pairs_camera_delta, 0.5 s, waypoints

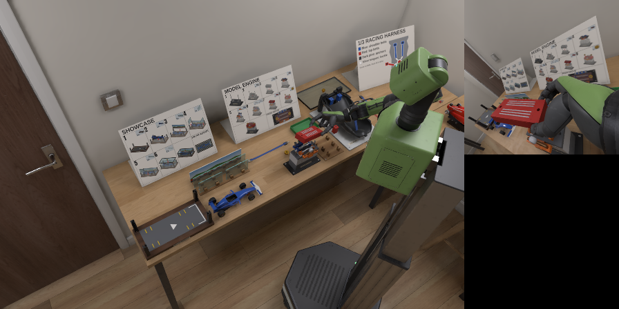R 401 -116 1705, -65 76 -5, -65 -52 56, 50, tips 15 15 124, 23 80 125, 6 80 125, -10 44 55. Base. Camera 1447, 0 -64 -77

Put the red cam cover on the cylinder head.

position x=+4 y=+25 z=+28 rotation rx=+11.5 ry=+14.1 rz=-3.5 grip=-15 thumb thumb_x=+4 thumb_y=+39 thumb_z=-12 index index_x=-2 index_y=-21 index_z=-4 middle middle_x=-1 middle_y=-19 middle_z=-5 ring ring_x=+0 ring_y=+0 ring_z=+0
